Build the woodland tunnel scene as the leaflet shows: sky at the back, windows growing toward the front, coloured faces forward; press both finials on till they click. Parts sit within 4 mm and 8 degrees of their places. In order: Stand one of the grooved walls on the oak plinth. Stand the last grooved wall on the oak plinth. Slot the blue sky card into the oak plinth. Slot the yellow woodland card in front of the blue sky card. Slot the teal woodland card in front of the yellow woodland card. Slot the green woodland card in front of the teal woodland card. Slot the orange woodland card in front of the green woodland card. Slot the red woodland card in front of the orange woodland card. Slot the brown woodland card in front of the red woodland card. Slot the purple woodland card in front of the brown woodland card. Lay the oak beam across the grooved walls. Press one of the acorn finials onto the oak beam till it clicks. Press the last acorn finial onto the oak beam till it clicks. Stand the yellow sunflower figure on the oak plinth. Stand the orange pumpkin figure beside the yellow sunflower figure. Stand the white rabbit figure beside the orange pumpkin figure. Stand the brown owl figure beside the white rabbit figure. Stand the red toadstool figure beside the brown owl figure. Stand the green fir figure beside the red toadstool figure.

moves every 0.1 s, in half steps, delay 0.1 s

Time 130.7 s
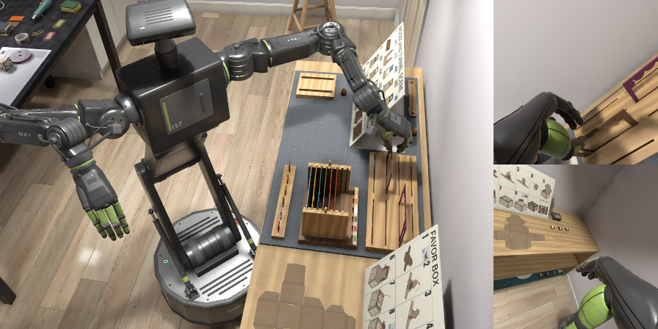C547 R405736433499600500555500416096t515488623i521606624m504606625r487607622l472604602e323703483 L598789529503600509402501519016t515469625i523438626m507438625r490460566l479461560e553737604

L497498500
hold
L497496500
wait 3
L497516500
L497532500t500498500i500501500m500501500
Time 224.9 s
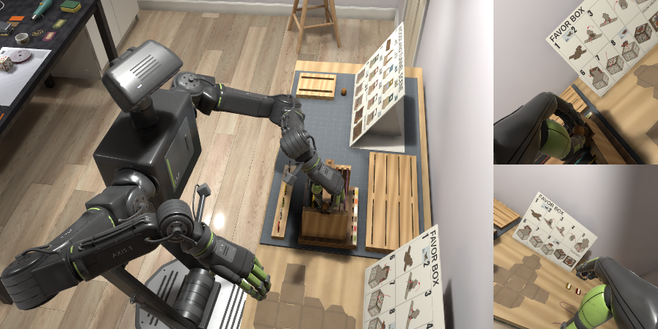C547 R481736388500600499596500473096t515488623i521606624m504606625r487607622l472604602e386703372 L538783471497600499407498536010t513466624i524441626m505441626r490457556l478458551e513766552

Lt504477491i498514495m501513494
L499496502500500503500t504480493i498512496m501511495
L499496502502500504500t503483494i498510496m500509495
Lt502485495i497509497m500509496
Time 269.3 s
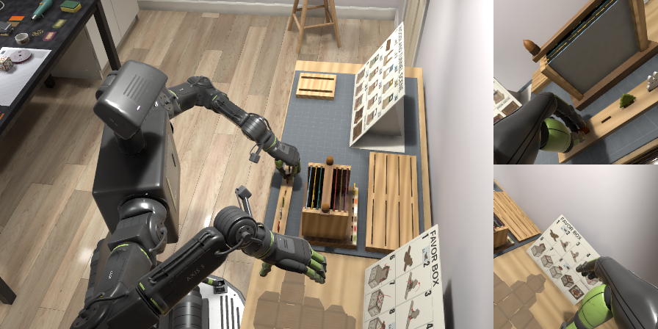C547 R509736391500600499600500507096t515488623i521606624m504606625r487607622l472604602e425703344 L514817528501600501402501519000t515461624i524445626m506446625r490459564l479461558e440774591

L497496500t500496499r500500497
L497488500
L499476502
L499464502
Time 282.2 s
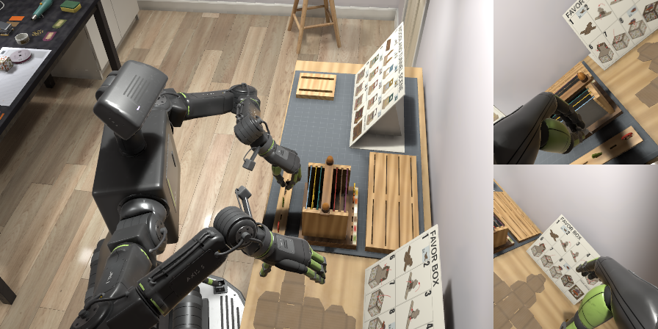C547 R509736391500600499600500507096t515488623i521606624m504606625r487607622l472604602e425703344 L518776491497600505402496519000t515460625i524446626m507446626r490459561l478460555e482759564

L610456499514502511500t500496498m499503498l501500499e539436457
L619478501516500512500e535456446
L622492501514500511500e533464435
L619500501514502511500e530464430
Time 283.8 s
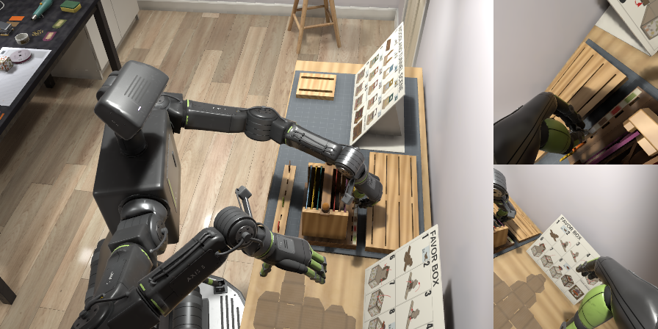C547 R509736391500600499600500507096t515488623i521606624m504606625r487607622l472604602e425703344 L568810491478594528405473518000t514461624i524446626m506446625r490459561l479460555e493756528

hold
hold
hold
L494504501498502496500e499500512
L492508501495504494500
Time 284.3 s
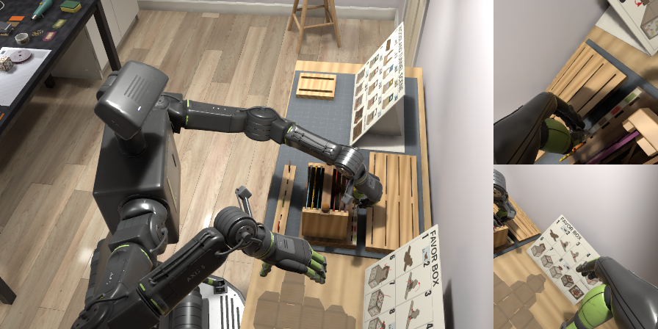C547 R509736391500600499600500507096t515488623i521606624m504606625r487607622l472604602e425703344 L567810491479594527405474518000t514461624i524446626m506446625r490459561l479460555e493756529

L493506502
hold
L497496500498500499500
hold
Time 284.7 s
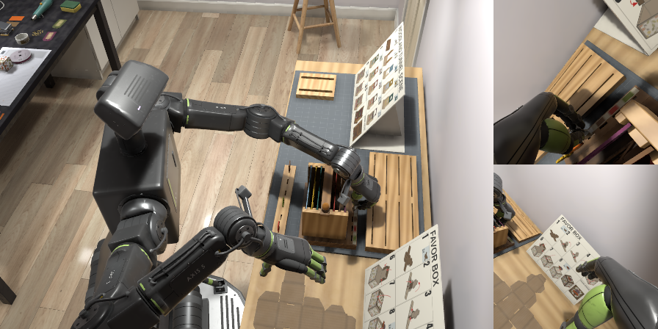C547 R509736391500600499600500508096t515488623i521606624m504606625r487607622l472604602e425703344 L567811491482595526405476520000t514461624i524446626m506446625r490459561l479460555e493757532

hold
L496502502
L496504502
L496506502
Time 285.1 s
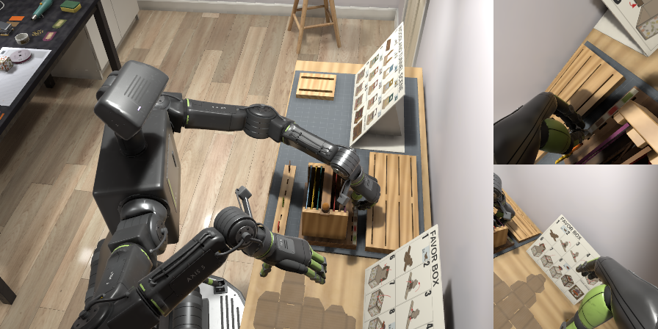C547 R509736391500600499600500507096t515488623i521606624m504606625r487607622l472604602e425703344 L567812491482595526405476520000t514461624i524446626m506446625r490459561l479460555e493758532

L498506503
hold
hold
hold
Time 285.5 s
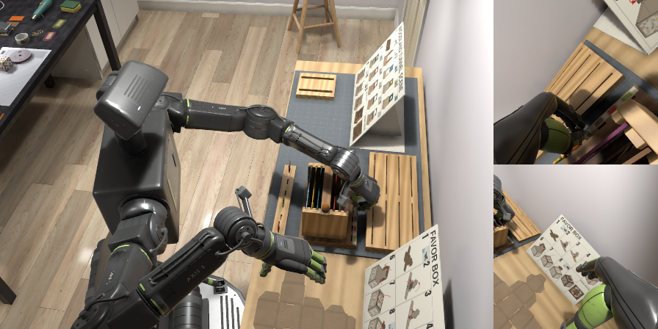C547 R509736391500600499600500507096t515488623i521606624m504606625r487607622l472604602e425703344 L567813491482595526405476520000t514461624i524446626m506446625r490459561l479460555e492758532

L497500500503500500500
L497500498
L498498496
L497498498500502500500
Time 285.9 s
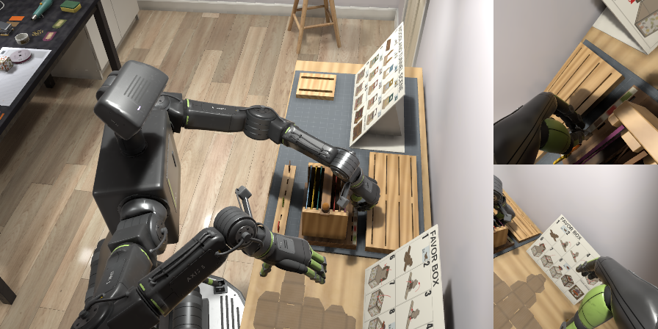C547 R509736391500600499600500507096t515488623i521606624m504606625r487607622l472604602e425703344 L567813490482595527405476520000t514461624i524446626m506446625r490459561l479460555e493758531

hold
hold
L496500505494498501500
L497500508490496503500
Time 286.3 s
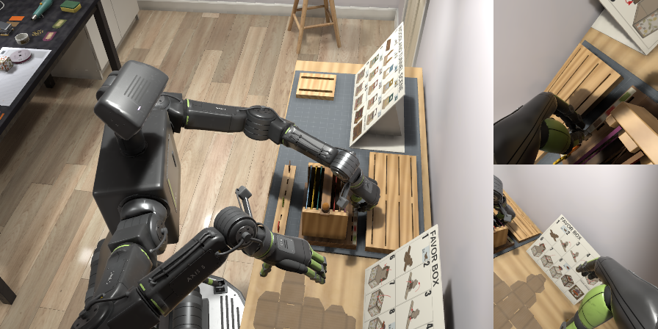C547 R509736391500600499600500507096t515488623i521606624m504606625r487607622l472604602e425703344 L566813490481595525405476520000t514460624i524446626m506446625r490459561l479460555e493758531

L496500509489496504500
L496500509489496504500
L496502509488496503500t502496499i500503499m500503499
L496502509488496503500
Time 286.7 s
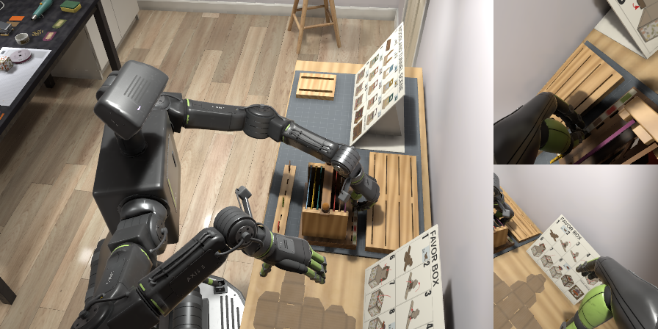C547 R509736391500600499600500507096t515488623i521606624m504606625r487607622l472604602e425703344 L566813491478596516405475520000t514461624i524446625m506446625r490459561l479460555e492759534

L493504510488496503500
L492504511488494503500
L490506513489494504500
L492506511489496504500
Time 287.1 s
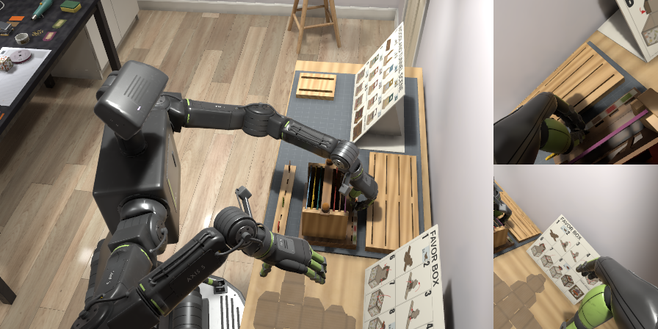C547 R509736391500600499600500507096t515488623i521606624m504606625r487607622l472604602e425703344 L565814492475597508405474518000t515461625i524447625m507446626r490459561l479460555e491761538

L494504508492496504500
L496500505
hold
hold
Lt500498499i500501500m500501499
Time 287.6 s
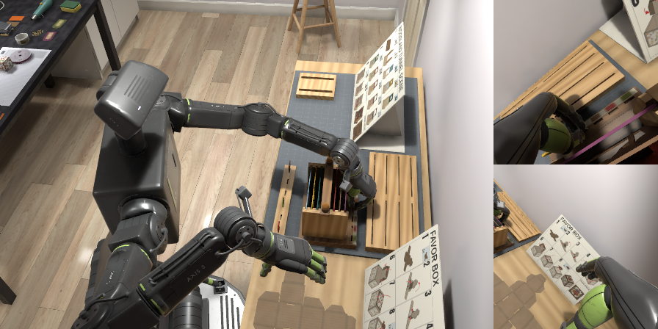C547 R509736391500600499600500507096t515488623i521606624m504606625r487607622l472604602e425703344 L564815493473596504405473518000t515461625i524447625m507446626r490459561l479460555e490762539

Lt501500500i500501500m500501500
Lt500502500i500498500m500498500
Lt500503500i500496500m500496500
hold
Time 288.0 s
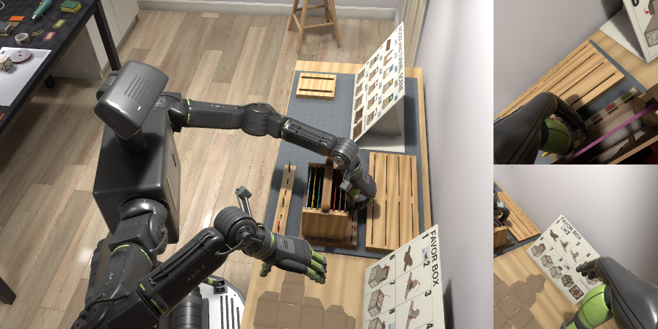C547 R509736391500600499600500507096t515488623i521606624m504606625r487607622l472604602e425703344 L564815493473596504405473518002t515463625i524446625m507445626r490459561l479460555e490762539

Lr500500501l500500501
Li500499500r500500502l500501502
Ll500502503
L497484500r500500502l501501503
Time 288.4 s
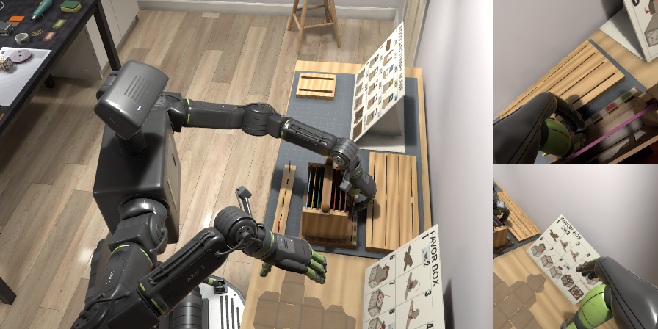C547 R509736391500600499600500507096t515488623i521606624m504606625r487607622l472604602e425703344 L564815493473596504405473518007t515465625i524443625m507442626r490459562l478460556e490762539

L497458500r500500502
L499426502t500499500i500499500r500500502
L500400503l500500501
L498382506r500501501e511442508
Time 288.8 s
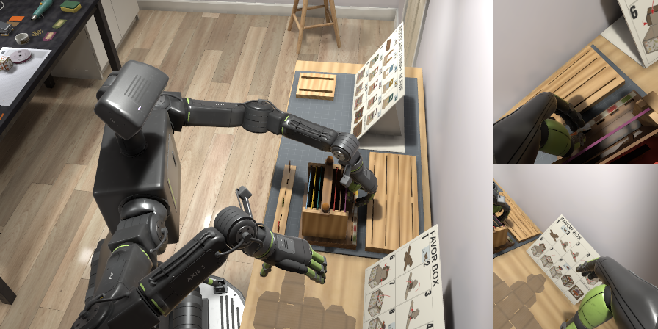C547 R509736391500600499600500507096t515488623i521606624m504606625r487607622l472604602e425703344 L564804493474596504405473518007t515464625i524443625m507442626r490459565l479461559e492756540

L494374508498500499500r500501501e512436511
L480380520500500497500
L459392539499502494500
L436416562499500492500t500505500i499496500m500496500
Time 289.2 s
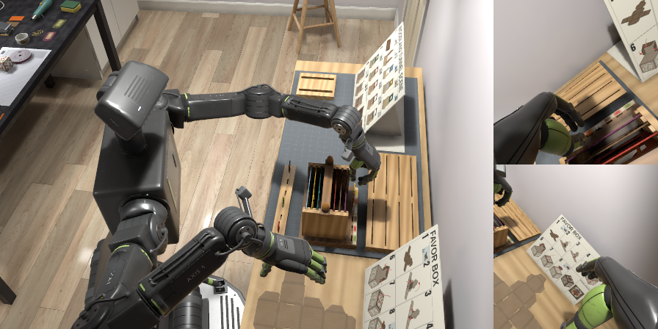C547 R509736391500600499600500507096t515488623i521606624m504606625r487607622l472604602e425703344 L562779496476597504405475518007t515464625i524442625m507442626r490460566l479461559e492745548

L419450579498500489500
L409476589497500488500
L405492591497502488500
L405498591497502488500
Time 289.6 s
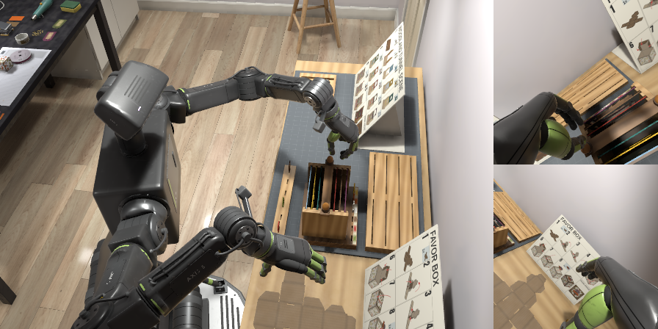C547 R509736392500600499600500508096t515488623i521606624m504606625r487607622l472604602e425703344 L543769515487599503403487518015t515469625i523438625m507438626r490460566l479461559e480749572

L405500591497500488500e402508604
L407510588497500488500
L410526585497500488500
L423556570497500490500
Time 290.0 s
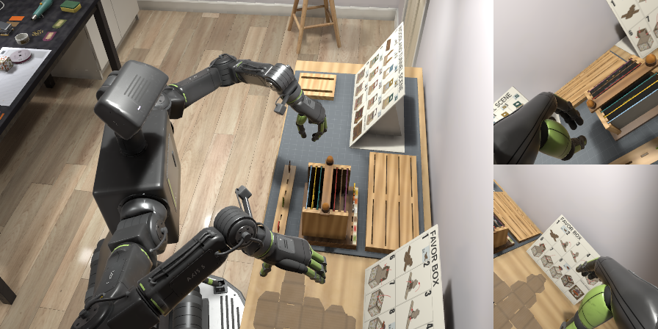C547 R509736391500600499600500507096t515488623i521606624m504606625r487607622l472604602e425703344 L524772533498600501402498519016t515469625i523438625m507438626r490460566l479461559e456751593

L445590551499500494500
L470610527
L487614510500500500500
L496598502
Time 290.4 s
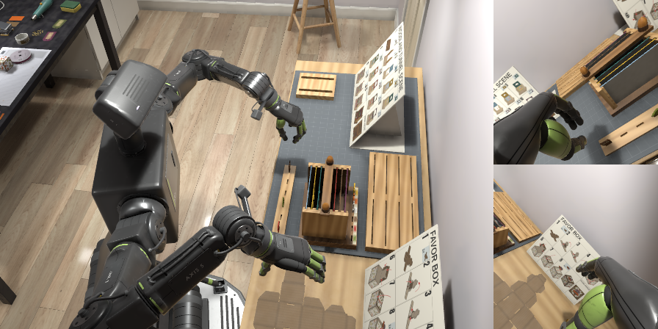C547 R508736392500600499600500507096t515488623i521606624m504606625r487607622l472604602e425703344 L516790540501600501402500519016t515469625i523438625m507438626r490460566l479461559e439754600

L497576500
L496544499
L496518499
hold
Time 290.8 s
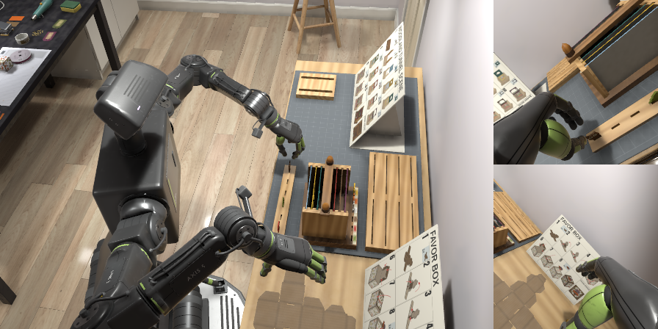C547 R509736391500600499600500507096t515488623i521606624m504606625r487607622l472604602e425703344 L516804540500600500402500519016t515469625i523438625m507438626r490460566l479461559e437758599

hold
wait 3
L500496500
hold
L500498500
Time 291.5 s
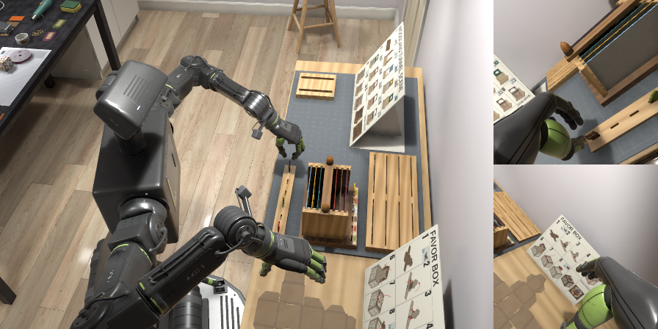C547 R509736391500600499600500507096t515488623i521606624m504606625r487607622l472604602e425703344 L517804540501600500402501518016t515469625i523438625m507438626r490460566l479461559e438758599

hold
hold
L497514500501502498500
L497530498t500498500i500501500m500501500
L497536498
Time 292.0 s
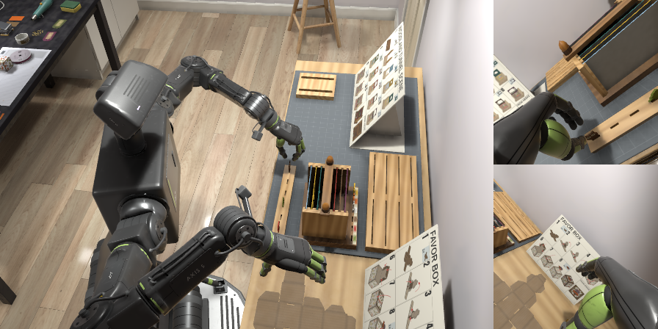C547 R509736391500600499600500507096t515488623i521606624m504606625r487607622l472604602e425703344 L516808540501600501402501519015t515468625i523438625m507438626r490460566l479461559e437759599

L497534500t500499500
L497532500
L496528499
L497518500
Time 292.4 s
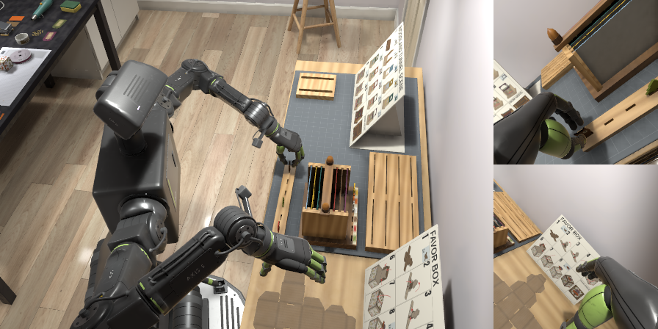C547 R509736391500600499600500507096t515488623i521606624m504606625r487607622l472604602e425703344 L516815540501600501402501519013t515467625i523439625m507439626r490460566l479461559e437762598

hold
hold
Lt500494500i500505500m500506500
hold
Lt500494500i500505500m500506500
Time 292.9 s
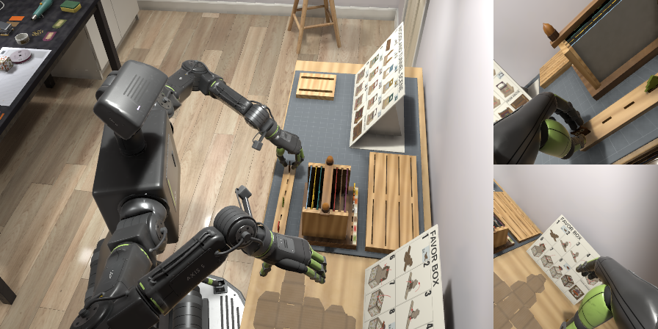C547 R509736391500600499600500507096t515488623i521606624m504606625r487607622l472604602e425703344 L516816540501600501402501519008t515465625i523442625m507442626r490460566l479461559e437762598

Lt500495500i500505500m500506500
Lt500495500i500505500
Lt500496499i500501500m499502499
Lt501493498i500501499m499502498r500500499l500500499
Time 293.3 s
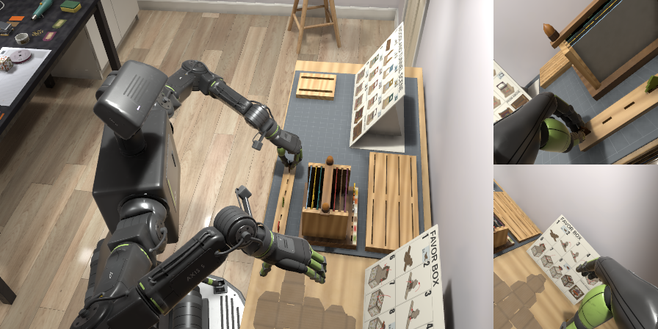C547 R509736391500600499600500507096t515488623i521606624m504606625r487607622l472604602e425703344 L516815540501600501402501519000t515461626i524446626m507447627r490460566l479461559e437762598

Lr500500497l501500498
Lm500503498l501500497
L497496500t500495498r500500497
L498488499
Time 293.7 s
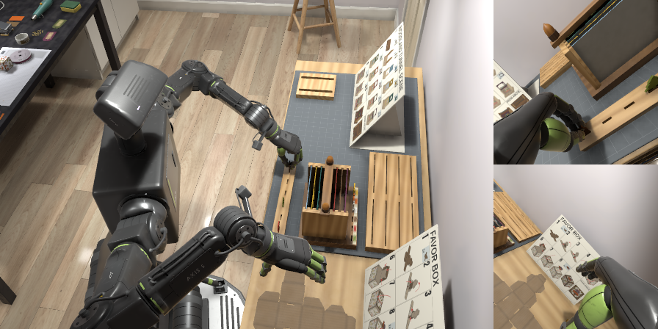C547 R509736391500600499600500507096t515488623i521606624m504606625r487607622l472604602e425703344 L516816540501600501402501519000t515460625i524445626m507446626r490460562l479461557e437762598

L500476500i499503499r500499498l500499499
L500464500
L499454502
L500428500e507470508
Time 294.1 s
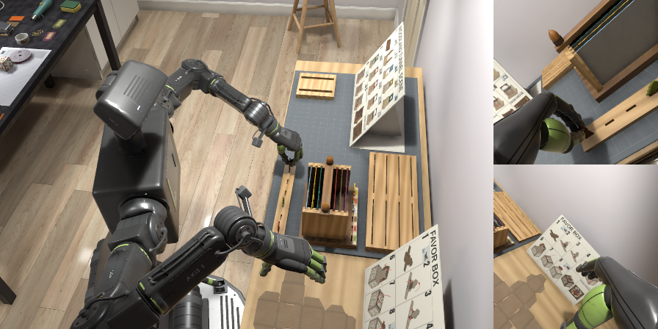C547 R509736391500600499600500507096t515488623i521606624m504606625r487607622l472604602e425703344 L516809540501600501402501519000t515460625i524445626m507446626r490459561l479460555e437760599

L500402500
L501382498
L505376494
L521380476503500502500
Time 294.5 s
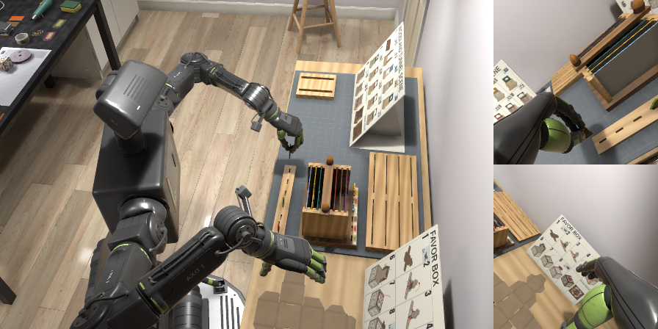C547 R509736392500600499600500507096t515488623i521606624m504606625r487607622l472604602e425703344 L517789540502600501402501519000t515460625i524445626m507446626r490459561l479460555e441753599

L538392456505500506500
L557416433508502509500
L569440417513502510500e633478412
L578460406514502511500e624466400
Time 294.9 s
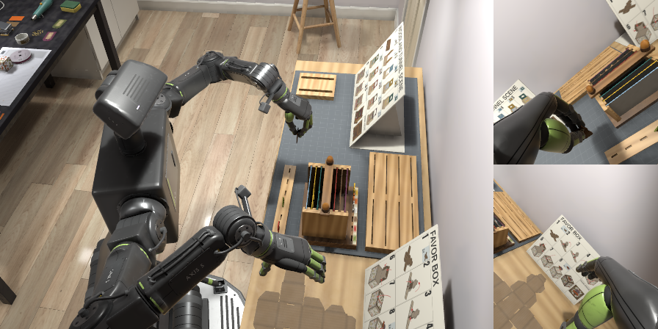C547 R509736392500600499600500507096t515488623i521606624m504606625r487607622l472604602e425703344 L528767527496600507402494520000t515460625i524445626m507446626r490459561l479460555e466750586

L580476402513502510500e608464391
L580490402513500510500e591470384
L579502404514500508500
L578518406514502508500
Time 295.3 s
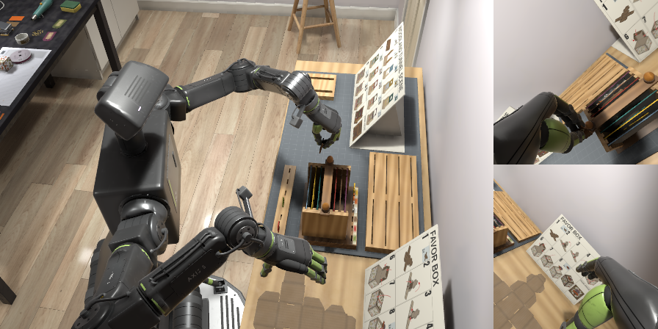C547 R509736391500600499600500507096t515488623i521606624m504606625r487607622l472604602e425703344 L546764506487598517403484520000t515460625i524445626m507446626r490459561l479460555e487742561

L577538410512502507500
L570558420511500506500
L560580430509500504500
L547600447508500503500
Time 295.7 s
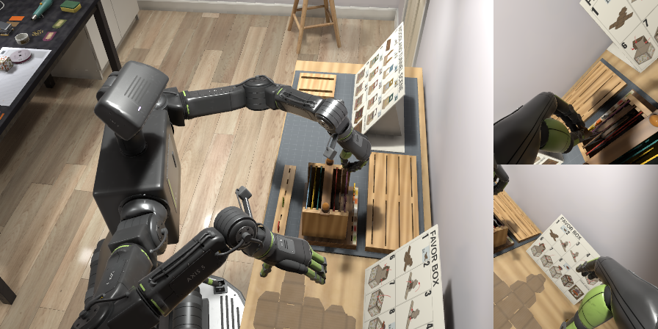C547 R509736391500600499600500507096t515488623i521606624m504606625r487607622l472604602e425703344 L559773490481595525405476519000t515460625i524445626m507446626r490459561l479460555e495741535

L533614462506502502500
L518620479e497538453
L509616492e496532475
L504594501e498522486
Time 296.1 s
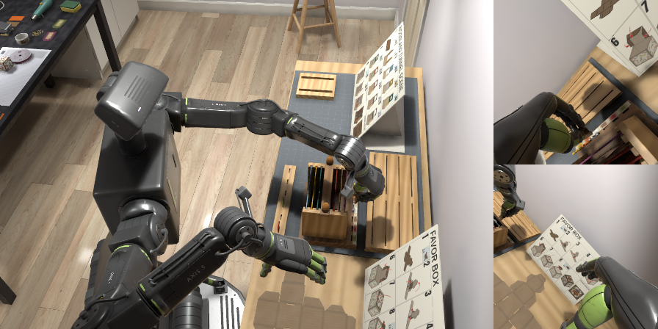C547 R509736391500600499600500507096t515488623i521606624m504606625r487607622l472604602e425703344 L566796482478593529406472518000t515460625i524445626m507446626r490459561l479460555e495748523

L499568502
L498536503
hold
hold
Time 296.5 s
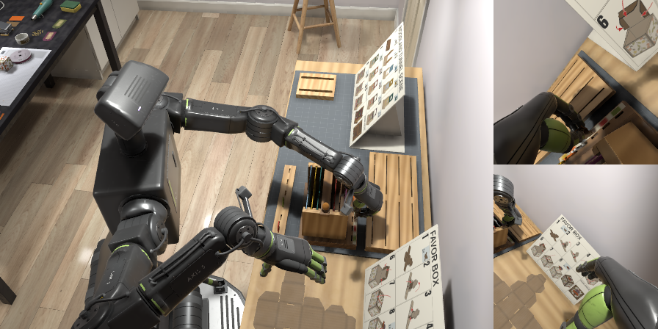C547 R509736391500600499600500507096t515488623i521606624m504606625r487607622l472604602e425703344 L566809481479594528405473519000t515460625i524445626m507446626r490459561l479460555e494751522

hold
hold
L498498503
L496498505
hold
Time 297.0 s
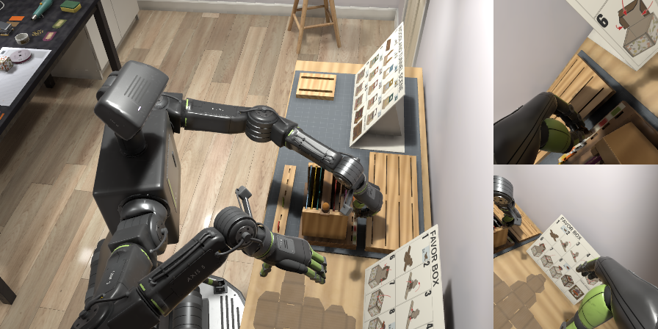C547 R509736391500600499600500507096t515488623i521606624m504606625r487607622l472604602e425703344 L566809482479594528405474519000t515460625i524445626m507446626r490459561l479460555e494751523

hold
hold
L493504502498502499500
L488508503495504496500
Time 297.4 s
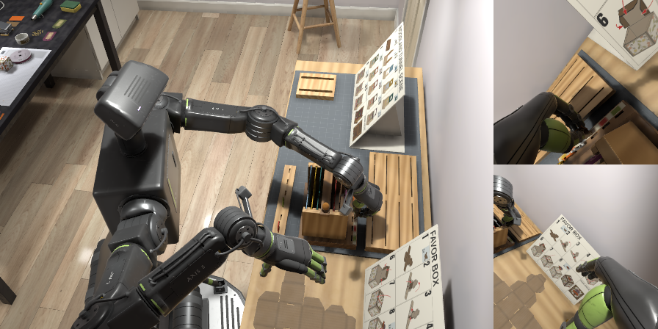C547 R509736391500600499600500507096t515488623i521606624m504606625r487607622l472604602e425703344 L565810482480594528405474520000t515460625i524445626m507446626r490459561l479460555e494752524

L489506504
hold
hold
hold
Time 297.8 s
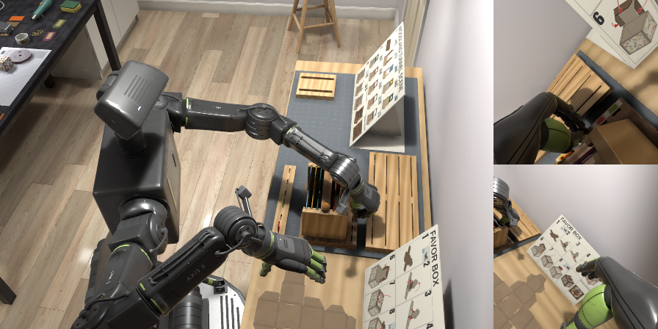C547 R509736391500600499600500507096t515488623i521606624m504606625r487607622l472604602e425703344 L565811482481595527405475521000t515460625i524445626m507446626r490459561l479460555e494753527

L497498500
hold
L498498503497500500500
L498498503494498501500
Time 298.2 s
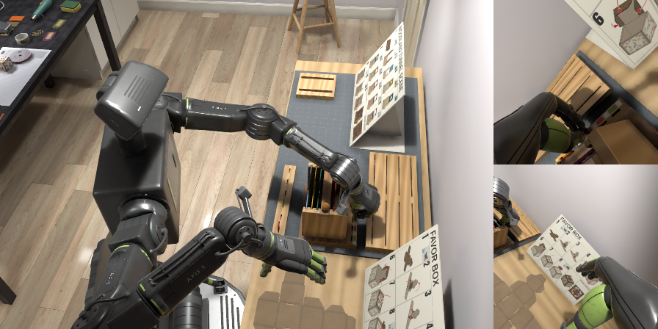C547 R509736391500600499600500507096t515488623i521606624m504606625r487607622l472604602e425703344 L565811482481595526405475521000t515460625i524445626m507446626r490459561l479460555e494753527

L499498502494498501500
hold
hold
L498496503
hold
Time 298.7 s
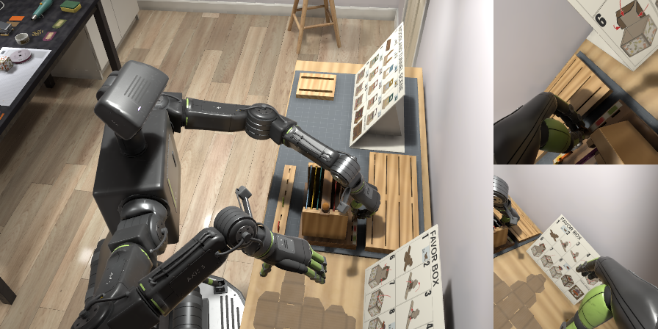C547 R509736391500600499600500507096t515488623i521606624m504606625r487607622l472604602e425703344 L565811482480595524405475521000t515460625i524445626m507446626r490459561l479460555e494753527

hold
L499498502498500499500
hold
hold
L498498503
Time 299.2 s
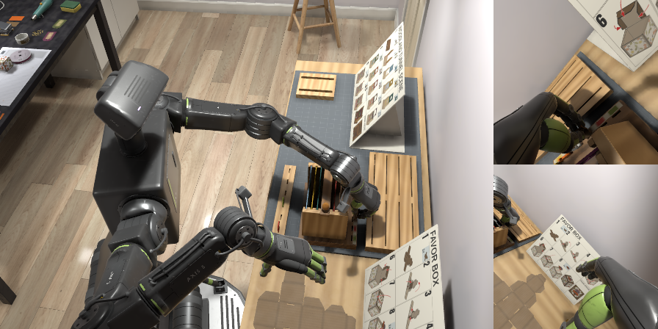C547 R509736391500600499600500507096t515488623i521606624m504606625r487607622l472604602e425703344 L565811482481595523405476521000t515460625i524445626m507446626r490459561l479460555e494753528

L498502503
L496506502
L496506502
L496504502
hold
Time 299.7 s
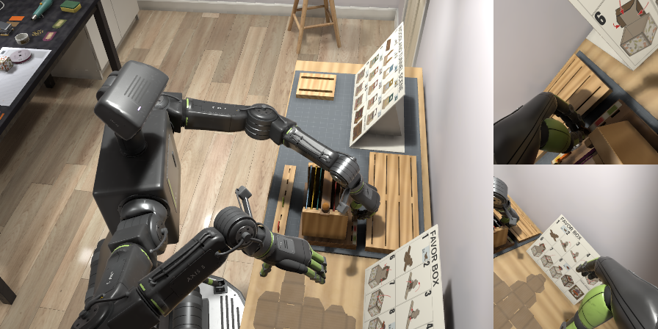C547 R509736391500600499600500507096t515488623i521606624m504606625r487607622l472604602e425703344 L565812482481595523405476521000t515460625i524445626m507446626r490459561l479460555e494754528

hold
hold
L497498500
L498498499
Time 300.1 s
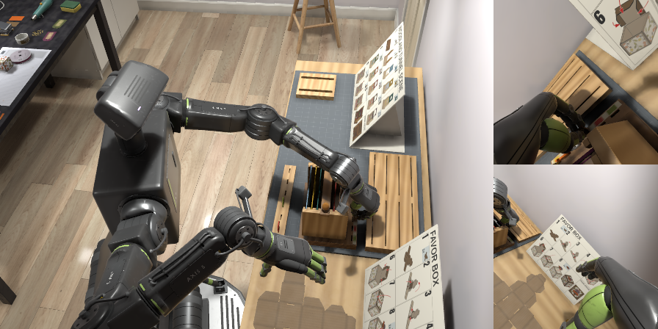C547 R509736391500600499600500507096t515488623i521606624m504606625r487607622l472604602e425703344 L565812482481595523405476521000t515461625i524445625m507446625r490459561l479460555e494754528

L500498497t501494498m500501500l500500499
L500498497501500498500
hold
hold
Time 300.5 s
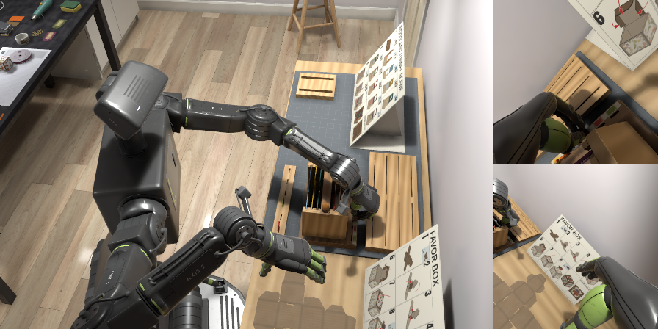C547 R509736391500600499600500508096t515488623i521606624m504606625r487607622l472604602e425703344 L565812481481595524405476521000t515461625i523446625m507447626r490459561l478460555e494754527

L498498503494498501500
L496498505490496503500
L497500508488496503500
L496500509488496503500
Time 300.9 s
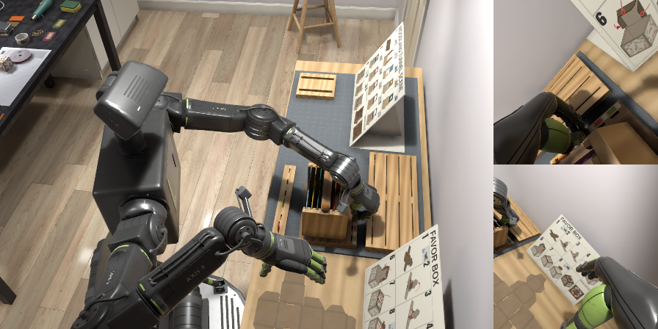C547 R509736391500600499600500507096t515488623i521606624m504606625r487607622l472604602e425703344 L565812482479596518405476520000t515461625i523446625m507446626r490459561l478460555e494755529

L494500511489496504500
L494502511489496504500
L494504511488496503500
L493504510486496505500
